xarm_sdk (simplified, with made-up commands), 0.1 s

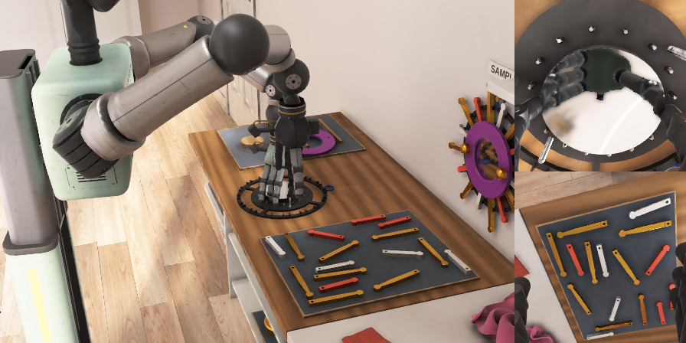R 479 -74 269, 0 0 -100, 0 100 0, 126, tips 0 -75 145, 23 74 147, 0 74 147, -23 74 147. L 510 334 29, 0 -1 -100, 60 80 -1, 105, tips 0 64 145, 23 -79 144, 0 -59 147, -23 -79 144. Base. Camera 261 -1416 939, 9 90 -43, 99 -12 -4
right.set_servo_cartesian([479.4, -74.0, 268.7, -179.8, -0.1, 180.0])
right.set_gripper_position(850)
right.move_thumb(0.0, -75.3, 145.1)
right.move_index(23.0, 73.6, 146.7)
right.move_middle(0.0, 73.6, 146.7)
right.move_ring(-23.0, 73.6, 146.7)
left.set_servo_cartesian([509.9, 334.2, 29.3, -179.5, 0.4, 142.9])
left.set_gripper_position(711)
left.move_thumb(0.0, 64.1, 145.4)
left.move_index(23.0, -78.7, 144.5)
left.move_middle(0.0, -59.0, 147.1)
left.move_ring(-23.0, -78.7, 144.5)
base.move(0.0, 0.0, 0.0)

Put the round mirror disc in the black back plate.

right.set_servo_cartesian([479.3, -74.2, 268.8, -179.9, -0.1, 180.0])
left.set_servo_cartesian([509.7, 333.7, 25.8, -179.5, 0.5, 143.0])
left.set_gripper_position(609)
left.move_thumb(0.0, 43.4, 147.5)
left.move_index(23.0, -78.4, 144.6)
left.move_middle(0.0, -29.6, 147.2)
left.move_ring(-23.0, -78.3, 144.6)
